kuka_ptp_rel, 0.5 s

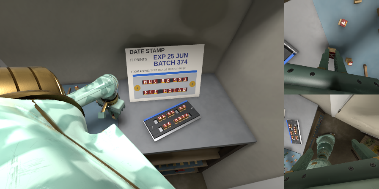R joints 145 40 -123 95 -90 112 -172, 428 -241 533, 2 0 -100, 0 -100 0, 110. L joints -25 38 12 123 78 -117 -109, 232 401 82, -1 1 -100, -35 94 1, 15. Torso joints 457. Base. Head 46 51. Camera 85 55 669, 44 45 -77, 72 -70 0

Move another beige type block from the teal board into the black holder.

R: PTP_REL {A1 -0.04, A2 0.01, A3 0.01, A4 0.05, A5 0.00, A6 -0.05, A7 0.07}
L: PTP_REL {A1 27.84, A2 -5.84, A3 -25.57, A4 -9.74, A5 0.47, A6 -11.22, A7 -5.61}
L: GRIP(0.1)
